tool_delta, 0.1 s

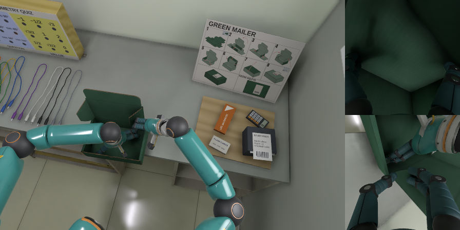R -99 884 353, -56 77 30, -78 -61 10, 20, tips 0 -20 145, 12 20 146, -12 15 145. L -212 1011 322, -7 99 14, -85 1 -52, 126, tips 0 94 133, 12 -94 134, -12 -93 134. Base. Camera 1855, 2 91 42, 100 -3 0

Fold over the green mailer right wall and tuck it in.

R498498501500500500503t500500500i500499500m500507502 L502501508499500500500t500497501i500502501m500500499
